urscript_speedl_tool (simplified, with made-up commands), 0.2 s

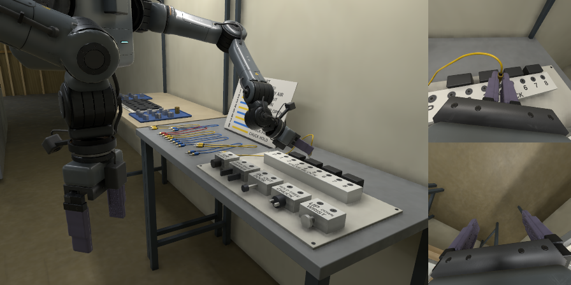R -185 298 476, 0 100 0, 23 0 97, 94. L 315 342 1029, 83 53 15, 17 0 -98, 11. Base. Camera 456, 0 30 95, 100 -1 0

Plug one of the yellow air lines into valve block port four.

right: speedl(in_tool([0.000, 0.000, 0.000, 0.00, 0.00, 0.00]), a=5)
right: rq_move(0)
left: speedl(in_tool([-0.041, 0.028, 0.037, 0.04, 0.14, -0.05]), a=5)
left: rq_move(255)
set_base([0.000, 0.000, 0.00])
